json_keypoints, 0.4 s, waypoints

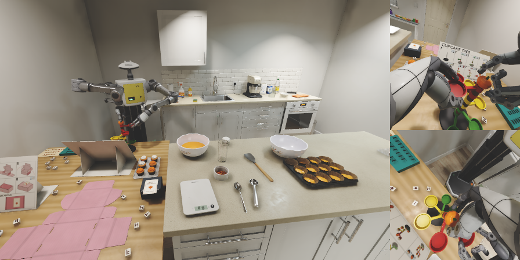R 606 -276 285, 44 -9 -89, -87 20 -45, 50, tips 13 18 134, 26 84 136, 7 84 135, -11 43 71. L 651 -197 252, -35 -74 -57, -90 43 0, 48, tips 13 -17 134, 26 -79 135, 7 -84 135, -11 -47 60. Base. Camera 2029 -486 779, -75 51 -41, 57 82 -1
{"right": {"points": [553.6, -264.5, 391.7, 636.7, -282.8, 300.2, 576.0, -268.5, 268.9], "thumb": [13.2, 17.8, 133.9], "index": [25.9, 84.0, 135.7], "middle": [6.9, 83.6, 135.2], "ring": [-10.6, 43.0, 71.0]}, "left": {"points": [693.0, -107.7, 320.9, 620.5, -182.0, 251.8, 682.0, -211.1, 252.0], "thumb": [13.1, -17.1, 133.8], "index": [26.2, -79.1, 135.1], "middle": [7.4, -83.5, 135.1], "ring": [-10.8, -46.8, 60.2]}, "base": [0.0, 0.0, 0.000]}

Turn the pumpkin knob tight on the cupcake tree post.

{"right": {"points": [562.4, -307.9, 391.7, 633.4, -261.1, 300.0, 580.7, -295.3, 268.6], "thumb": [13.2, 18.1, 133.8], "middle": [6.9, 83.5, 135.2], "ring": [-10.6, 43.0, 70.8]}, "left": {"points": [693.0, -108.0, 320.7, 627.1, -185.3, 251.6, 675.2, -208.1, 251.7], "thumb": [10.1, -28.2, 132.1], "index": [25.7, -77.0, 134.4], "middle": [7.6, -74.2, 133.4], "ring": [-10.8, -46.1, 60.6]}, "base": [-0.1, 0.0, 0.000]}
